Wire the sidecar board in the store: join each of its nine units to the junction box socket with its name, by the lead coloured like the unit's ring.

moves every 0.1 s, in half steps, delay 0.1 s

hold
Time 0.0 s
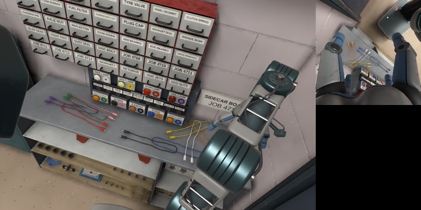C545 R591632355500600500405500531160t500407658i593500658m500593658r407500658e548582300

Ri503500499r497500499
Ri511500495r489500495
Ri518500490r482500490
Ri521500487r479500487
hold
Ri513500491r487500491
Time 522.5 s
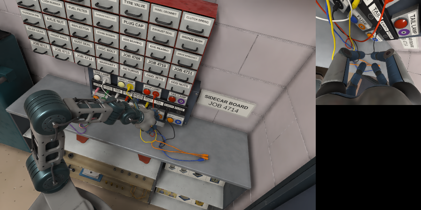C545 R532693408553575539578475442034t500474657i522500657m500526657r478500657e449610346

R618546461492550543500e621538557
R618546459492552543500
R620546460492550543500
R616544461494548541500
R606540463495544538500
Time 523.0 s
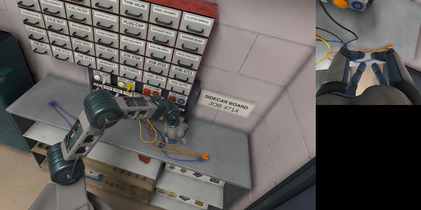C545 R563706397530595511548495413034t500474657i522500657m500526657r478500657e487622360

R595536468496540534500
R584530471495534528500
R560522477497524519500
R539516484499516513500
R530510488499514511500
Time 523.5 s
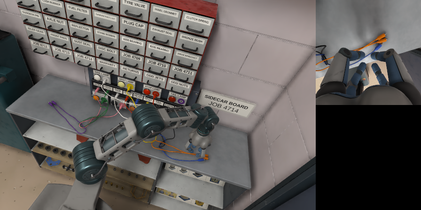C545 R583714390507600501521500402034t500474657i522500657m500526657r478500657e513634362

R529510491499512511500
R521508493
hold
hold
hold
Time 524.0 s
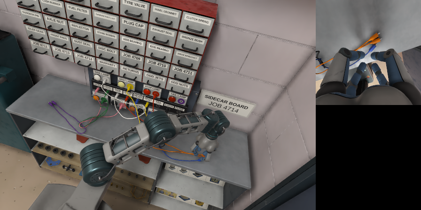C545 R588716387500600500513500401034t500474657i522500657m500526657r478500657e522639361

hold
R500514498500498500500t500504501i575500499m500495500r425500499
R499530496500494500500i602500481r398500481
R499544496500492500500t500504500m500495500
R499546496500490500500m500499500
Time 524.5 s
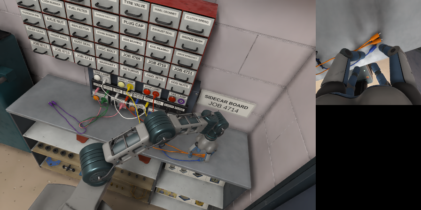C545 R588720387500600500516500401027t500477658i594500658m500523658r406500658e523640361

R500540498500492500500t500507497i514500489m500490496r485500489e503520503
R500530498t500503500i505500495m500497500r495500495
R500526500500498500500t500506497i499500500m500489495r499500499
R506522501500498500500t500498501i502500498m500503501r498500498
R513514503t500505498i498500502m500492497r501500501
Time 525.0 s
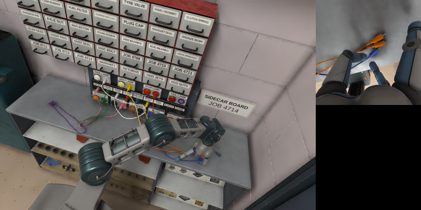C545 R588729387500600500521500402015t500482656i623500639m500516656r377500639e524644362

R517504504t500496502i502500499m500505503r499500499
R522500505t500502499i499500501m500496498r502500502
R522502505t500497502i502500499m500506503r499500499
R513506503
R504510501
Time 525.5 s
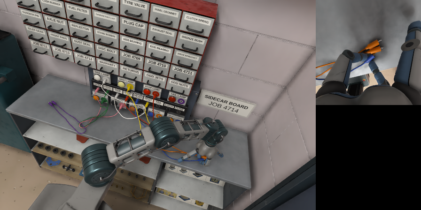C545 R593731388500600500521500402012t500483656i623500639m500514655r377500639e528647362

hold
Rt500498501
Rm500503501
Rt500497501
Rt500502501m500498501
Rt500503501
Rm500497501
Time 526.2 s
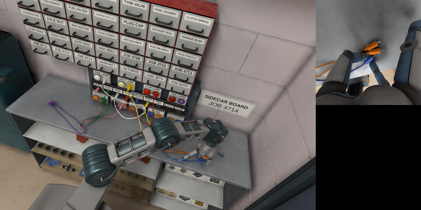C545 R593731388500600500521500402014t500483657i624500638m500517657r376500638e529648362

R500510498500500500500t500504500m500496500
Rt500501500m500499500
Rt500504498i499500501m500493497r501500501
Rt500508495i496500504m500487493r504500504
Rt500512494i493500506m500482490r507500506
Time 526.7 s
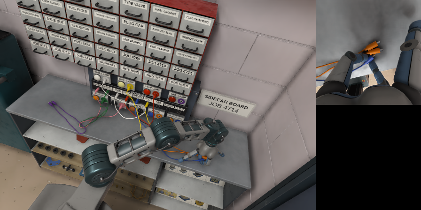C545 R594731388500600500521500402009t500486657i624500638m500514657r377500639e529648362

Rt500511494i493500506r507500506
Ri493500506m500484491r507500506
Rt500510495i493500505r507500505
Ri493500505r507500505
Ri493500505r506500504
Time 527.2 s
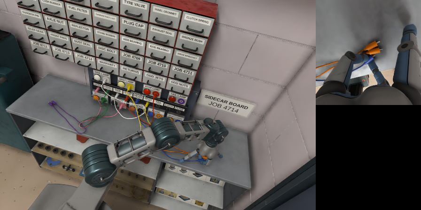C545 R594731388500600500521500402007t500487656i614500647m500513656r387500647e529648362

R498506500i493500505r507500504
R498496500
R498482499500498502500i498500501r506500504
R498470492500492500500i502500499r506500504
R498468482500484500500
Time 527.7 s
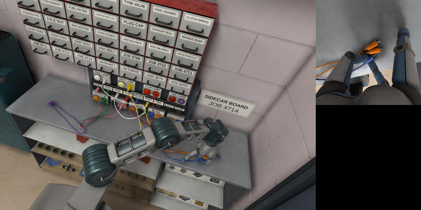C545 R593730388500600500522500402007t500487656i606500652m500513656r395500652e528647362

R496474474500472500500i499500500r501500500
R494484467500464500500i500500499r498500499
R494498468500468500500
R496510476500476500500i496500502r501500500
R498522482500486500500i492500504r499500499
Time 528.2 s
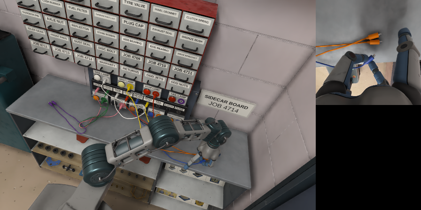C545 R592725381500600500545500411007t500487656i607500651m500513656r396500653e526641358

R497526486500494500500
R496524491i493500504r502500501
R497520495
R499512496
hold
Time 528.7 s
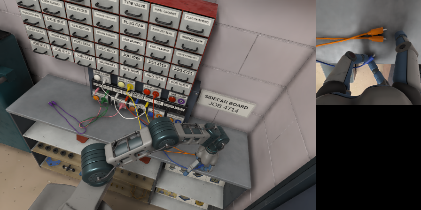C545 R591731378500600500551500414007t500487656i599500655m500513656r398500654e526642357

hold
hold
R498498499508500484500t500507496m500488493r501500500
R495498497517500469500t500506497m500490495e434470483
R491498496521500462500t500504498m500492496r502500500
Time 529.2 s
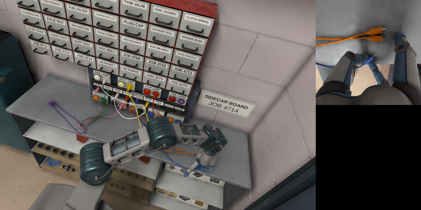C545 R591731377511599506551500414007t500487656i598500656m500513656r400500655e520639355

R495502497523500461500i500500499m500494497r502500501
R495502495523500461500t500503499i502500499r500500499
R493502496521500462500i504500498m500495498r497500499
R495504497521500462500t500503499i506500497m500496498r495500498
R495504497523500461500t500503499i506500497r494500497
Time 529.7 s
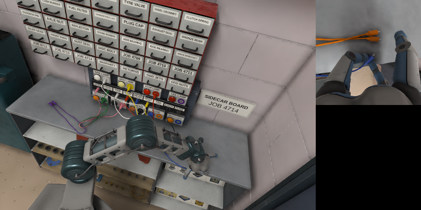C545 R591731377541588524551500414008t500487657i600500655m500514657r400500654e507634350

R495506497523500461500t500502499i506500496r494500497
R495508497521500462500i506500497m500497499r495500497
R498510499521500462500i505500497r496500497
R498512499521500462500r497500498
R498514499523500461500i502500498r497500498
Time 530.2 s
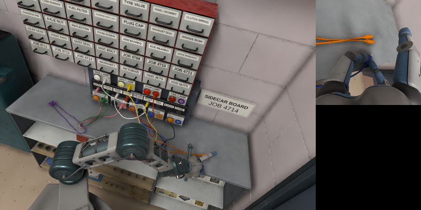C545 R590732377570558542551500414008t500487657i609500650m500514657r392500650e501639341

R498516500523500461500
R500518500521500462500i502500499r498500499
R500518498520500464500
R500514498513498476500
hold
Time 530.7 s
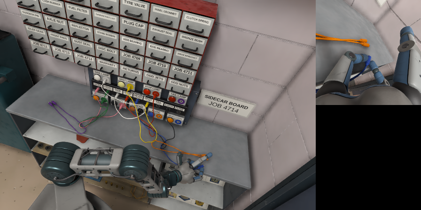C545 R590733376583525549551500414010t500485657i611500649m500514657r389500649e504658333

hold
R502508501500500500500
hold
hold
Rt500506497i501500499m500493496r499500499
Rt500516491m500479487
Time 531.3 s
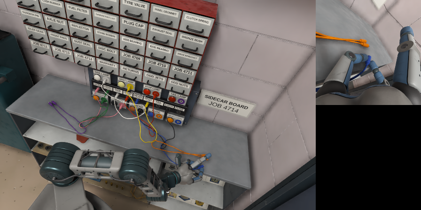C545 R590733376584523549551500414010t500485657i611500649m500514657r389500648e504659332

Rt500526483i499500500m500465474r502500501
Rt500530478i495500503m500459465r507500504
Ri493500505m500459465
Ri493500504r507500504
Rt500528481i497500502r506500504
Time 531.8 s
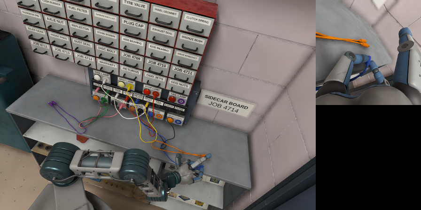C545 R590733376584523549550500414006t500488656i606500652m500513656r395500652e504659332

Rt500527483i492500504
Ri493500503
Ri480500508
Rt500527482i480500508r501500500
Ri480500507
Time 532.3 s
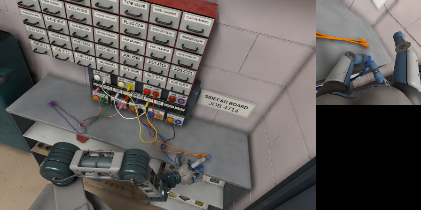C545 R590733376584523549550500414006t500487656i593500658m500513656r399500655e504659332

Ri479500505
Ri479500504
Ri479500503
Ri479500501
hold
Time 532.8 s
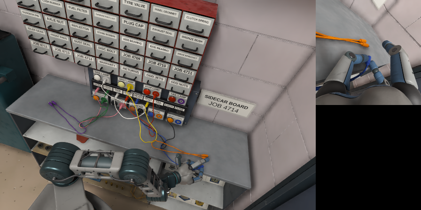C545 R590733376584523549551500414006t500487656i559500665m500513656r400500654e504659332

hold
R500494498
R499480494
R497460488499498502500
R496448484497500505500
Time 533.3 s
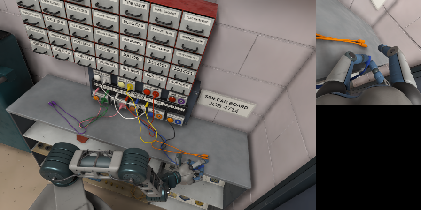C545 R590730375584524549551500414006t500488656i551500665m500513656r400500654e503657332

R494428477496500507500
R494408475494500510500
R498394490493500512500
R500392518491500515500
R495414557491500515500
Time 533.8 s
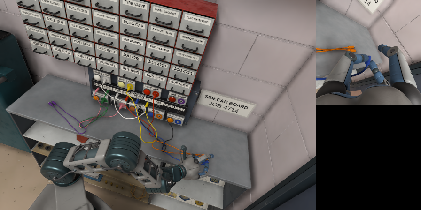C545 R588708371581533548551500414006t500488656i551500665m500513656r400500654e494635331

R486444584493500512500
R481472589494500510500
R482488577498502507500
R486496553497502505500
R492496533
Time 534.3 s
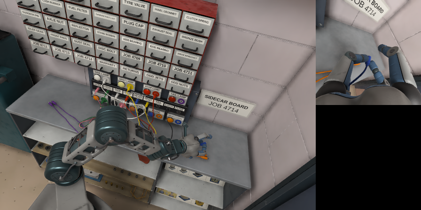C545 R584697391578544545550501413006t500488656i551500665m500513656r400500654e482621346

hold
R499500504
hold
hold
Ri502500498r507500503
Ri480500497r506500502
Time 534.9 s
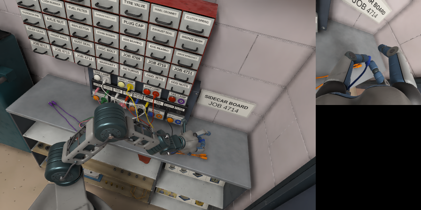C545 R583697393578544545550500413006t500488656i551500665m500513656r400500654e482621347

Rr520500507
Ri480500496r520500507
Ri482500495r520500506
Ri487500495r521500504
Rr521500503
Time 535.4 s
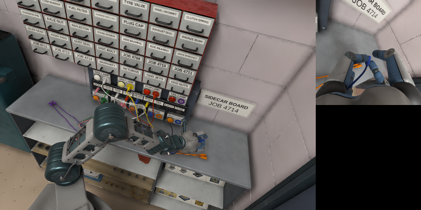C545 R583697393578544545550500413006t500488656i527500660m500513656r423500663e482621347

Rr521500502
Rr521500500
hold
hold
R495506505499494494500
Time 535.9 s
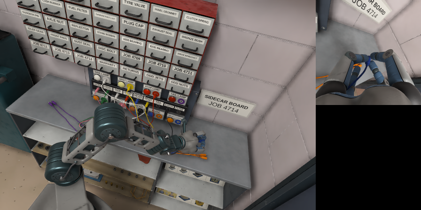C545 R583697393578544545550500413006t500488656i521500657m500513656r451500664e482621347

R489512513495488489500
R480518519492482483500
R473522525491476480500
R466530531489468472500
R460534539488460466500
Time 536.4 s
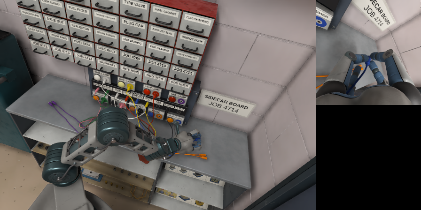C545 R578701398575536555562487423006t500488656i521500657m500513656r453500664e484624346

R459536541487458462500e529572474
R459536541486458460500
R455538544484456461500
R457538544485456463500
R461536543487458464500
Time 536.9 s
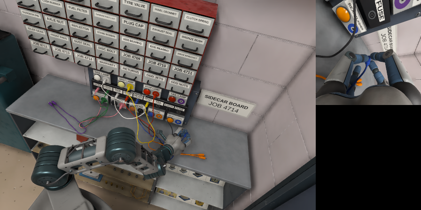C545 R567711410560522577576454454006t500488656i521500657m500513656r453500664e491642341

R464534540488462466500
R472530538489468472500e526552504
R479524538490474478500e526538512
R491520539494482485500
R500516541498490492500
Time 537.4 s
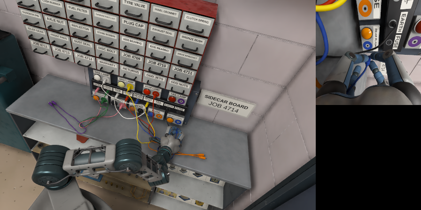C545 R558719422539517591570430483006t500488656i521500657m500513656r453500664e498659342

R506512542499496496500
R510512541
R508510533
R508508523
R503502512
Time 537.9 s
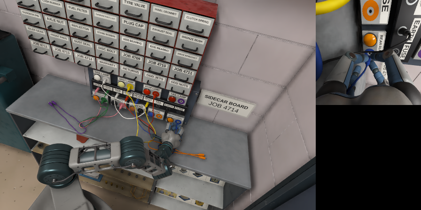C545 R560722432537516591569429485006t500488656i521500657m500513656r453500664e501663348

R501500504
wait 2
Rr500500498
Rr520500496
hold
Rr519500496
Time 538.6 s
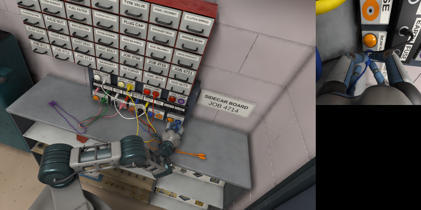C545 R560722432537517591569429485006t500488656i521500657m500513656r461500662e501663349

Rr514500496
hold
hold
hold
hold
R501500506
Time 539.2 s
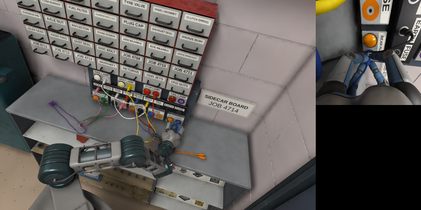C545 R560722432537517591569429485006t500488656i521500657m500513656r479500658e501663349

R505500511500502500500
R505500513
R503500514
R503500512
R503500512
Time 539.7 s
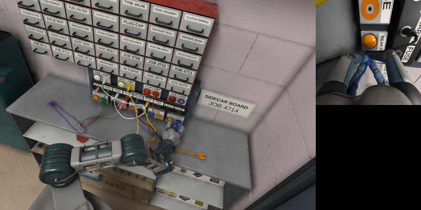C545 R561722435538517591569429484006t500488656i521500657m500513656r479500658e501663351

hold
R500500510
hold
hold
Ri486500495r515500494
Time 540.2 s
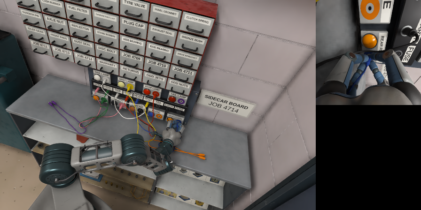C545 R561722435538517591569429484006t500488656i521500657m500513656r479500658e501663351

Ri484500492r517500492
Ri484500492r517500491
Ri484500491m500473482r517500490
Ri483500490
Rm500472481
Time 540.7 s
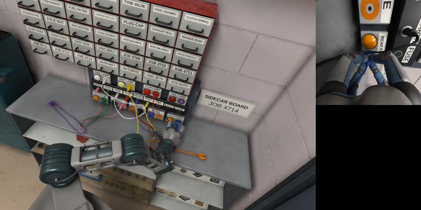C545 R561722435538517591569429484006t500488656i512500654m500514656r484500656e501663351

Ri484500490
hold
hold
R501500514
R503500520
R503500522
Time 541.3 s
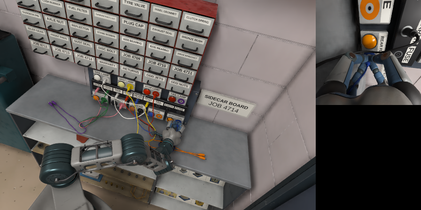C545 R562722436538517591569429484006t500489655i512500654m500514657r484500656e501663351

R504500524
R504500524
hold
hold
R501500512
R496500501
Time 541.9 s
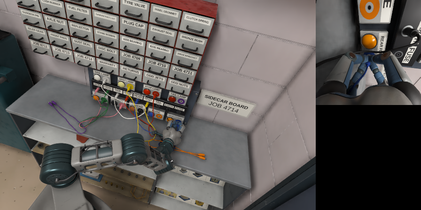C545 R562722436538517591569429484006t500489655i511500654m500514657r484500656e501663352

R493500487
R492500475m500479487
R489500466
R490500467
R493500473
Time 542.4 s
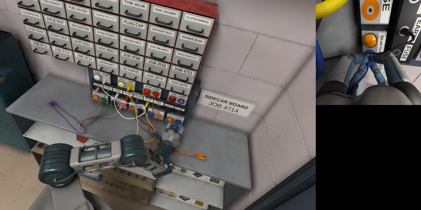C545 R560722432538517591569429484007t500491655i511500654m500517657r484500656e501662349

R495500479
R497500488
hold
hold
Ri508500504r496500499
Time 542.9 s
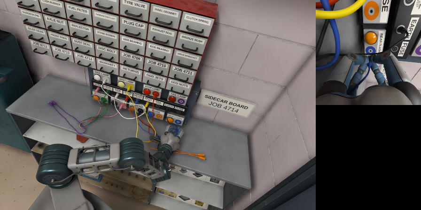C545 R559722427538517591569429484007t500493654i511500653m500518658r485500655e500662345

Ri512500503r492500499
hold
Ri511500501r492500499
Rt500517487i511500501m500471483r495500500
Rt500516488r498500501
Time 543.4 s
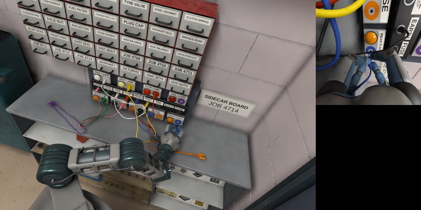C545 R559722427538517591569429484006t500496652i522500656m500522659r478500654e500662345

Rt500516489r501500501
hold
hold
R494496485
R490492469
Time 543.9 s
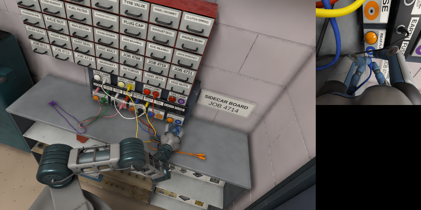C545 R559722427538517591569429484006t500496652i530500657m500522659r477500655e500662345

R487486454e486484466
R486484444e484482459
R483482438e483480455
R485484438
R485480440500500502500e498474459
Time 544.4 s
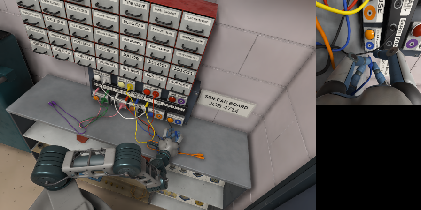C545 R555718413538517591569429484006t500496652i531500657m500522659r477500655e496657334

R487482439499500504500e505466462
R497474445499504511500e505452470
R510464448499510521500e503436479
R526456454500518533500e500418492
R537448460500522541500e491406504
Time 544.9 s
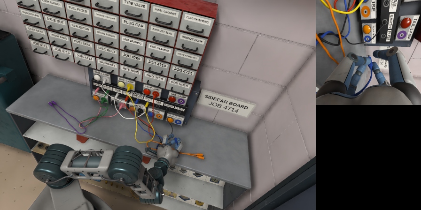C545 R554712399541521589574435481006t500496652i531500657m500522659r477500655e497647327

R544446462499524548500e474410513
R547446464500526549500e471422517
R555450466499526548500e476436520
R567460471497526548500
R575474479498524544500
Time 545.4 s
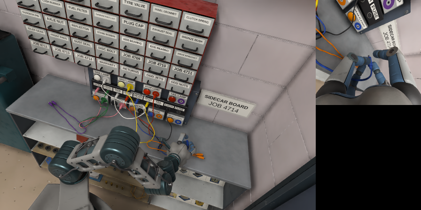C545 R568698388547542577588473461006t500496652i531500657m500522659r477500655e492623331

R580488489499520537500
R573498494499516529500
R559500498499514523500
R539500499499510515500
R524500498500506508500
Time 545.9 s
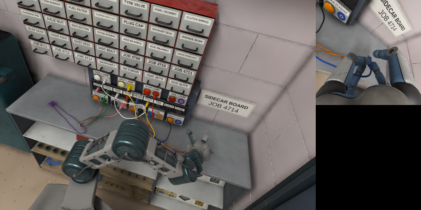C545 R585696385544556570585497448006t500496652i531500657m500522659r477500655e500623334

R510500500
hold
hold
R500500500
Rt500512492i507500503m500475487r493500503
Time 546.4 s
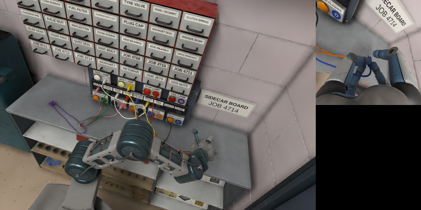C545 R588696385544558569584500446006t500496652i531500657m500522659r477500655e502624335

Rt500499501i581500491m500481490r417500496
Rt500504497i582500489m500472484r410500491
Ri561500489r431500490
Rt500510494i518500493m500476486r477500491
Ri497500501r501500500
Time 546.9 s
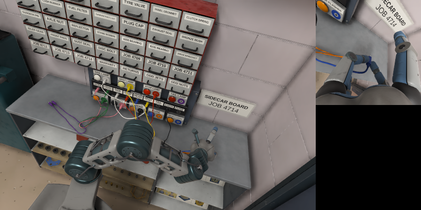C545 R588696385544558569584500446007t500490655i604500653m500517657r398500654e502624335

Rm500478488r506500503
hold
R498504492504500499500i496500502r504500502
R495510481507500496500
R490520459512500491500
